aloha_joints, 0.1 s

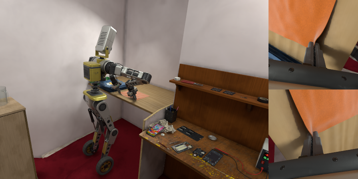R joints 79 61 -124 139 21 -70 4, 328 -212 851, 47 0 -88, 88 9 47, 2. L joints 71 21 -114 131 30 -93 34, 299 50 850, 47 -1 -88, -88 -10 -47, 2. Torso joints 442. Base. Camera -729 -1417 1492, 62 72 -32, 77 -63 6
[1.237, 0.362, -1.997, 2.289, 0.531, -1.620, 0.599, 0.02, 1.377, 1.058, -2.159, 2.431, 0.367, -1.221, 0.070, 0.02, 0.442, 0.000, 0.000, 0.000]

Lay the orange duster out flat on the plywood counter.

[1.240, 0.377, -1.976, 2.288, 0.575, -1.594, 0.578, 0.12, 1.398, 1.056, -2.155, 2.428, 0.434, -1.211, 0.036, 0.12, 0.442, 0.000, 0.000, 0.000]
